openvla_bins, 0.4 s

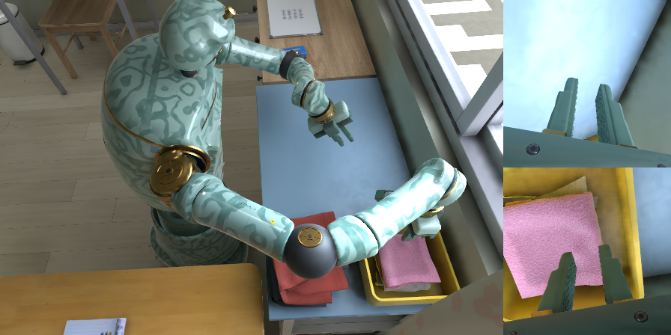R 368 151 824, 6 59 80, -3 -80 59, 24. L 272 -82 999, 62 51 60, 79 -39 -48, 20. Base. Camera 1695, -6 -55 -83

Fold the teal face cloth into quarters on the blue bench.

109 129 88 134 127 128 57 128 128 128 128 128 128 46 128 128 128
